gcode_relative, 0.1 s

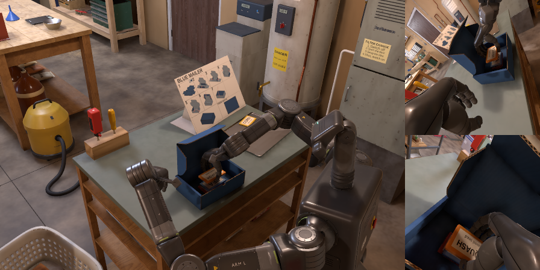R 530 -14 938, 2 -1 -100, 98 -20 2, 54, tips 15 12 124, 21 80 126, 4 80 125, -12 79 122, -28 76 109. L 566 246 1007, 9 -8 -99, -35 93 -11, 24, tips 15 -27 125, 21 -66 126, 4 -66 126, -13 -67 122, -28 -69 109. Base. Camera -87 936 1874, 48 -68 -55, -81 -58 2

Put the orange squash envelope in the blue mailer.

T1 G91 G1 X0.6 Y-0.6 Z-9.1 A0.0 B0.0 C0.0 S39.1
T2 G91 G1 X0.0 Y0.0 Z0.0 A0.0 B0.0 C0.0 S24.2
